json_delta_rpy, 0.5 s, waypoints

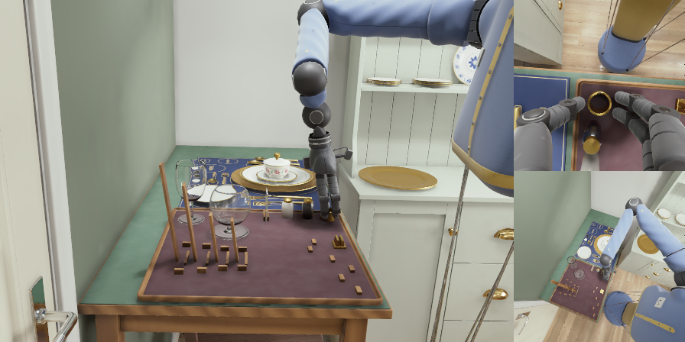R 469 -157 42, -18 -3 -98, -19 98 0, 49, tips 0 -36 177, 15 35 178, -15 34 178. Base. Camera 474 1110 510, 15 -95 -28, -99 -16 3

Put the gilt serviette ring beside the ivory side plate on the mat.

{"arm": {"position": {"x": -1.0, "y": 0.2, "z": -4.1}, "rotation": {"roll": 0.1, "pitch": -0.1, "yaw": 0.0}, "grip": 0.21, "thumb": {"thumb_x": 0.0, "thumb_y": 9.5, "thumb_z": 0.0}, "index": {"index_x": 0.0, "index_y": -7.5, "index_z": -0.1}, "middle": {"middle_x": 0.0, "middle_y": -7.7, "middle_z": 0.0}}}
